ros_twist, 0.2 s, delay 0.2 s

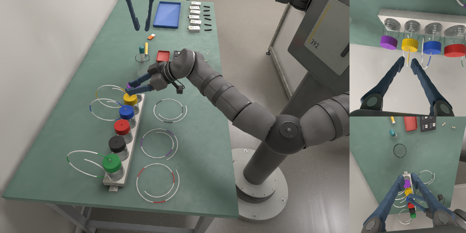R 650 -334 1093, -1 0 -100, -95 31 0, 20. L 728 -143 957, 75 -34 -57, 42 91 0, 20. Camera 727 450 1490, -18 -61 -77, -97 24 3

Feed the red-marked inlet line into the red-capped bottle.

right_twist: {linear: {x: 0.000, y: 0.000, z: 0.000}, angular: {x: 0.00, y: 0.00, z: 0.00}}
right_gripper: {position: 0.021}
left_twist: {linear: {x: -0.104, y: 0.102, z: 0.007}, angular: {x: 0.18, y: 0.27, z: -0.60}}
left_gripper: {position: 0.013}
